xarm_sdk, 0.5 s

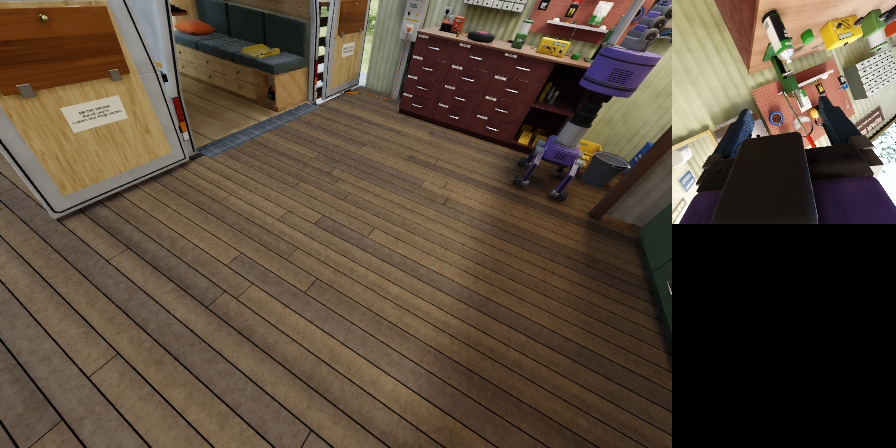R 402 -224 1188, 76 50 -41, -44 86 25, 94. Base. Camera -3021 575 1336, 66 33 -68, 53 -84 10
arm.set_servo_cartesian([401.8, -224.2, 1188.5, 148.0, 61.2, 178.1])
arm.set_gripper_position(850)
base.move(0.0, 0.0, 0.0)

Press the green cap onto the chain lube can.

arm.set_servo_cartesian([401.2, -224.6, 1188.5, 147.9, 61.3, 177.9])
base.move(-11.2, 137.7, 0.1)
